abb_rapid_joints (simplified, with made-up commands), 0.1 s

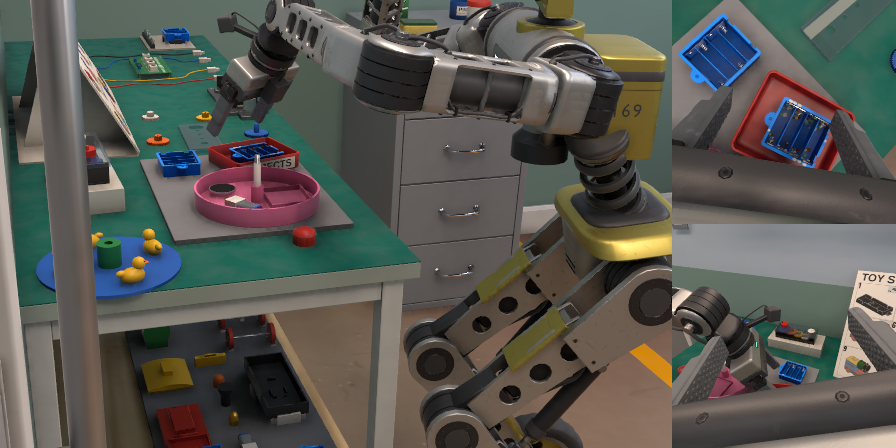R joints 58 41 -15 138 -122 72 19, 420 -109 300, 77 64 -7, 63 -74 22, 110. L joints 102 26 -91 95 -95 65 31, 522 -1 85, 39 -35 -85, -66 -75 0, 90. Torso joints 234. Base. Camera 458 1466 514, -6 -92 -38, -100 5 3
T_ROB_R: MoveAbsJ [57.9,40.6,-14.6,138.1,-121.6,72.4,19.0], v10, fine, tool0;
T_ROB_R: g_MoveTo 110.0;
T_ROB_L: MoveAbsJ [101.6,25.6,-91.0,94.9,-94.9,65.5,31.2], v10, fine, tool0;
T_ROB_L: g_MoveTo 89.5;
Set_torso [234.1];
Set_base [0.0,0.0,0.0];

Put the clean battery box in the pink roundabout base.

T_ROB_L: MoveAbsJ [104.1,20.5,-93.6,89.1,-101.8,69.9,51.7], v300, fine, tool0;
